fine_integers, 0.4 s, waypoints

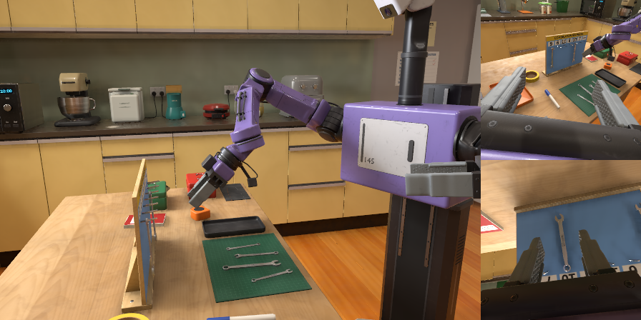R 606 -246 904, 63 -28 -72, 40 92 0, 50. L 525 291 1068, 44 -89 -14, -90 -43 -10, 94. Base. Camera 1012 544 1216, -56 -80 -23, -82 58 -2
60572,-24648,90370,4911,23390,-1970,5016,52513,29107,106833,16373,-11240,15107,9400,0,0,0

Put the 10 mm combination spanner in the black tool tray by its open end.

62682,-25796,87350,4927,23387,-1952,3416,52513,29092,106837,16371,-11242,15106,9400,2,0,1
